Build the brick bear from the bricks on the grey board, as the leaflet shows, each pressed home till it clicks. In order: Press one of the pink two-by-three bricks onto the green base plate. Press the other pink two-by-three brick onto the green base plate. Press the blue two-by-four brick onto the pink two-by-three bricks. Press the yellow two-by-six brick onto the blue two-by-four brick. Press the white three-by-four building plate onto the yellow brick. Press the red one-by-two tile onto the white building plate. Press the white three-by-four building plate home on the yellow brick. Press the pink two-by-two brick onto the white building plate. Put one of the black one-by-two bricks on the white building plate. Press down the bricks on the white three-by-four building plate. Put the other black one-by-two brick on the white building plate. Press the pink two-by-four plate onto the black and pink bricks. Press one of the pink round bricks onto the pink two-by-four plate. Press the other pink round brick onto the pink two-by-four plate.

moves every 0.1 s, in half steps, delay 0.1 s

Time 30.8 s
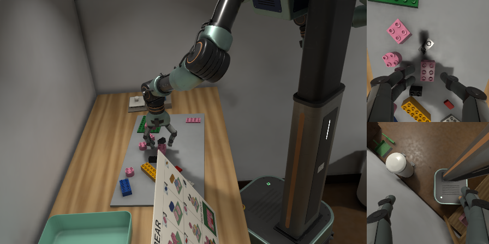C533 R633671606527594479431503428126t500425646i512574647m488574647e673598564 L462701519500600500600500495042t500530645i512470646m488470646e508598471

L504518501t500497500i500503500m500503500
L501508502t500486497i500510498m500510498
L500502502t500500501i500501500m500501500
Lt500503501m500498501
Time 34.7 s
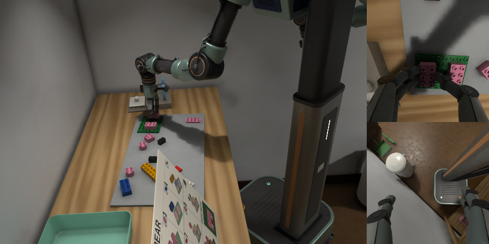C533 R633671606527594478431503428126t500425646i512574647m488574647e673598564 L451698575500600500488500401025t500521645i512478646m488478646e508624524

L500498500
hold
L500500500
L500506500500502500500
L500512500500504500500
L500512498
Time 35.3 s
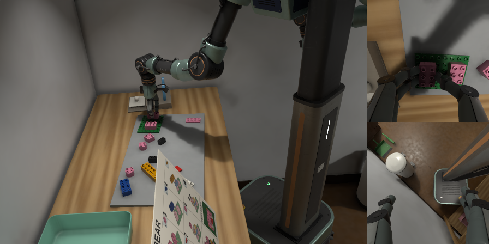C533 R633671606527594478431503428126t500425646i512574647m488574647e673598564 L450700576500600500487500401025t500521645i512478646m488478646e508624524

L500510498
L500508500
L500508500
hold
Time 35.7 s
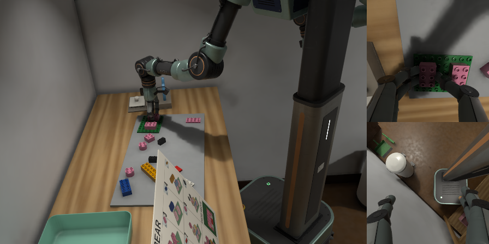C533 R634671606527594478431503428126t500425646i512574647m488574647e673598564 L450701575500600500486500401025t500521645i512478646m488478646e508624525

hold
hold
L500512498
L502520499
L502526499
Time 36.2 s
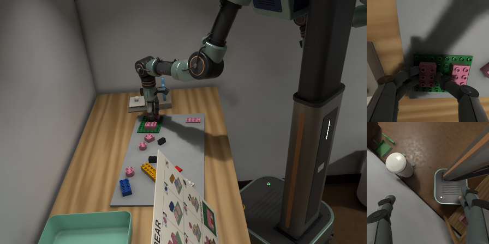C533 R634671606527594479431503428126t500425646i512574647m488574647e672598564 L450702575500600500486500401025t500521645i512478646m488478646e508624526

L500530498
L500530498
hold
L500522498
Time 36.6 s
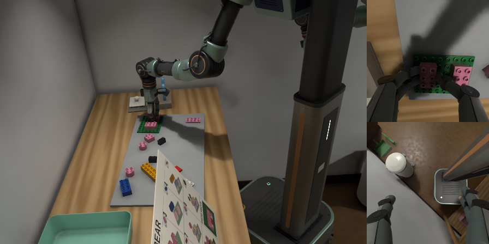C533 R635671606526594479431503428126t500425646i512574647m488574647e672598564 L450703576499600500486500401025t500521644i512479645m488479645e508624526

L500516498
L500516498
hold
hold
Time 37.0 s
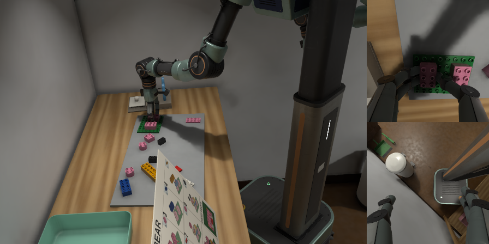C533 R634671606527594479431503428126t500425646i512574647m488574647e672598564 L450703576500600500486500401025t500521645i512479645m488479645e508624526

L500512498t500480492i500514496m500515495
L500506498t500493498i500505499m500505499
L500502498t500501500i500499500m500499500
L500498498t500502500i500498500m500498500
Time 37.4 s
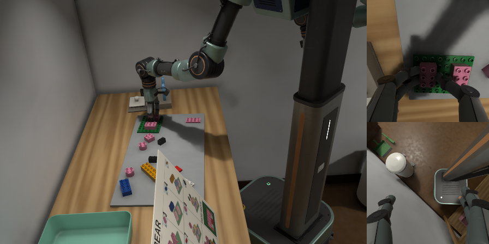C533 R634671606527594478431503428126t500425646i512574647m488574647e673598564 L450702576500600500486500401027t500522645i512478645m488479646e508624525

L500488498t500503500i500497500m500497500
L501476496t500504500i500497500m500497500
L499460487500494500500t500511500i500490500m500490500
L497452470500484500500i500492501
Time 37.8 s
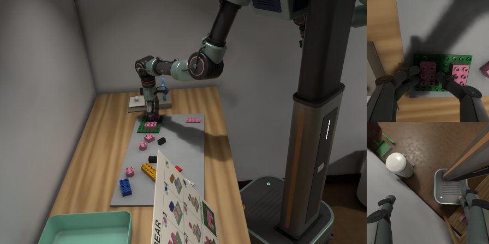C533 R633671606527594478431503428126t500425646i512574647m488574647e673598564 L450699575500600500487500401034t500526645i512475646m488475646e508624523

L490462433500464500500i500493501
L484478395500444500500t500503501
L482490378502434500500
L480492375502432500500m500499501
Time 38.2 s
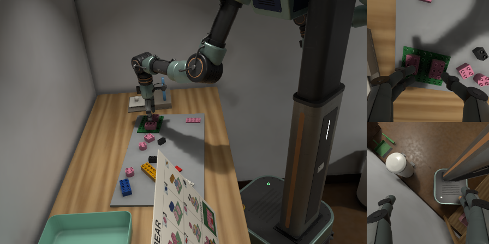C533 R633671606527594478431503428126t500425646i512574647m488574647e673598564 L448693559500600500517500401051t500535645i512467647m488467646e505618503

L479494371500430500500
L480496377500432500500
L481498373500432500500
L480498375500432498500
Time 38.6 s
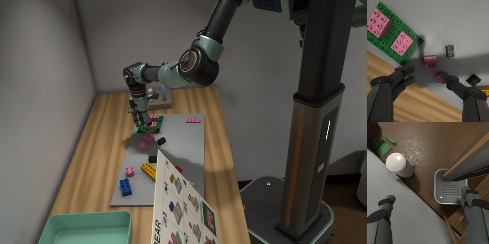C533 R633671606527594479431503428126t500425646i512574647m488574647e673598564 L443692532500600500562500422052t500535646i512467647m488466647e499603482

L480500375500432500500
L480500377500432500500
L482500378500432500500
L480500375500432500500
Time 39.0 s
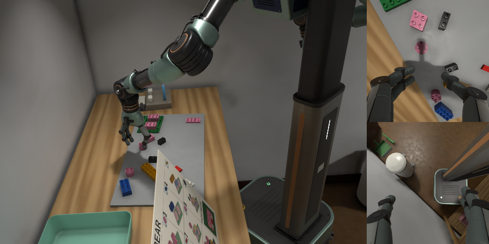C533 R633671606527594479431503428126t500425646i512574647m488574647e673598564 L439692506500600500592500461052t500535646i512467647m488466647e494586471

L480502375500432500500
L480502377500434500500
L484502393500442500500
L489504415500454502500
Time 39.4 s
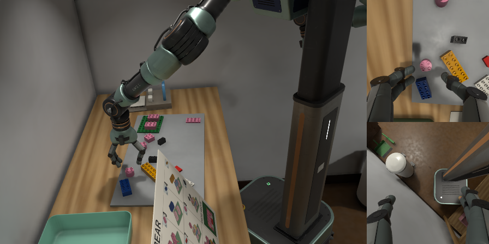C533 R633671606527594479431503428126t500425646i512574647m488574647e673598564 L435693477500600501599500513052t500535646i512467647m488466647e493581469

L492504442498468500500
L496504466498480500500
L500502485
L501500496
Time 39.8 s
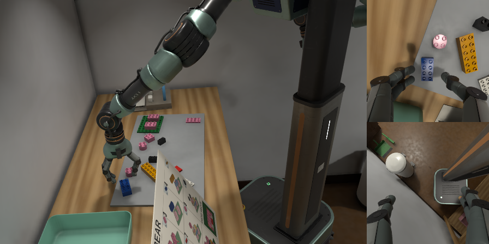C533 R633671606527594479431503428126t500425646i512574647m488574647e673598564 L434694468500600500595500530052t500535646i512467647m488466647e493584470

L502498500500500500500
hold
hold
hold
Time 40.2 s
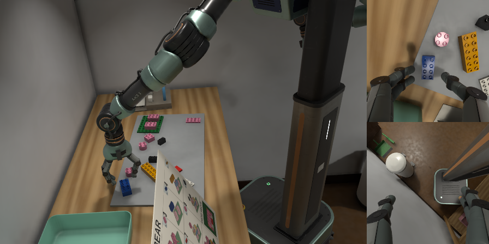C533 R633671606527594479431503428126t500425646i512574647m488574647e673598564 L434694468500600501595500530052t500535646i512467647m488466647e494584470

hold
L501498504
hold
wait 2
L500510500t500494500i500505500m500505500
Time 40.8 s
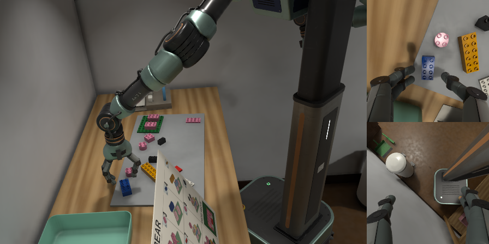C533 R633671606527594479431503428126t500425646i512574647m488574647e673598564 L434694468500600501595500530052t500535646i512467647m488466647e494584470

L502524500
L501532502t500494500i500505500m500506500
L502534500t500496499m500503499
L502528500t500491498i500507499m500507499
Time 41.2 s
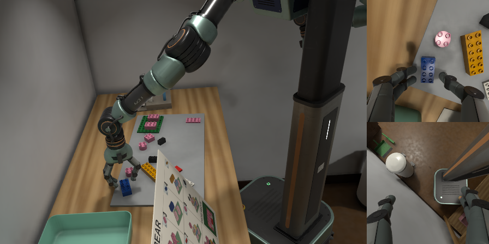C533 R633671606527594479431503428126t500425646i512574647m488574647e673598564 L433700468500600501595499530041t500530646i512471647m488471647e494592475

L501518502t500499500i500501500m500501500
Lt500502500
L501502502
hold
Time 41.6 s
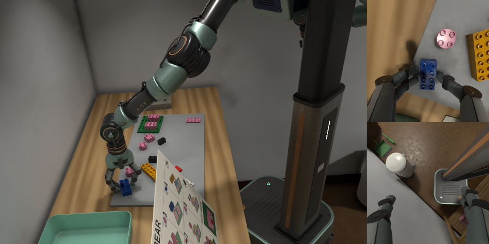C533 R633671606527594479431503428126t500425646i512574647m488574647e673598564 L434704468500600501595500530038t500528645i512473647m488473647e494595478

hold
L500496500t500496500i500504500m500505500
Li500505500
Lt500496500i500505500m500505500
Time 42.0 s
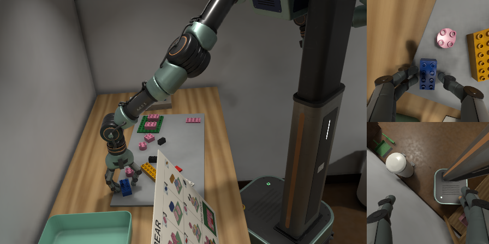C533 R633671606527594479431503428126t500425646i512574647m488574647e673598564 L433704468500600501595500530033t500526645i512475647m488476647e494595478

Lt500496500i500505500m500505500
Lt500496500i500505500m500505500
Lt500501500i500501500m500501500
L502498500t500491497i500507497m500508497
Lt500481492i500514494m500515494
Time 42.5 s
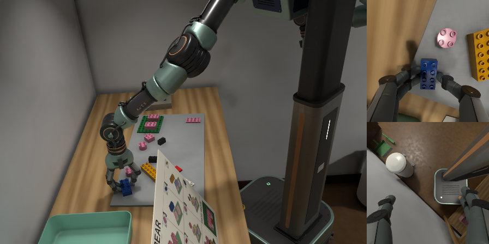C533 R633671606527594479431503428126t500425646i512574647m488574647e673598564 L433703468500600501595500530028t500525645i512479647m488479647e494595478

L502496500t500473488i500519492m500520492
L502492500t500474489i500518493
L501484502
L501476502i500519494
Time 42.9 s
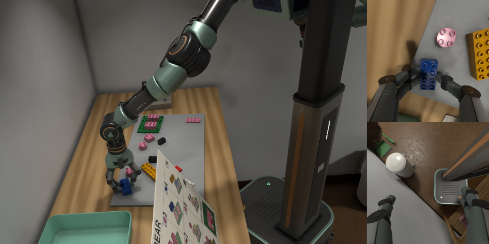C533 R633671606527594479431503428126t500425646i512574647m488574647e673598564 L434702468500600501595500530025t500522644i512480646m488480646e495593476

L502470500
L502478500
L501490502
hold
